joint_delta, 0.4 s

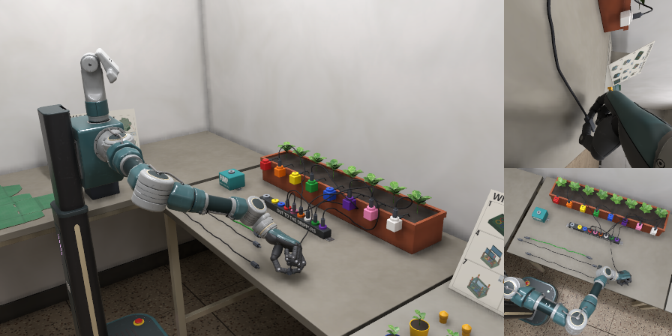R joints 97 99 -121 93 -153 59 -138, 337 -709 21, -36 -56 -74, 85 -53 -1, 0, tips 19 36 105, 18 58 107, 7 44 67, -10 40 59, -21 40 54. Torso joints 626. Base. Camera -434 -1708 836, 51 78 -35, 83 -56 -4

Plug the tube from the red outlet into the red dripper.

R501503508504504506490499t499509495i502488494m500500496r500501497l500501498 B500500500
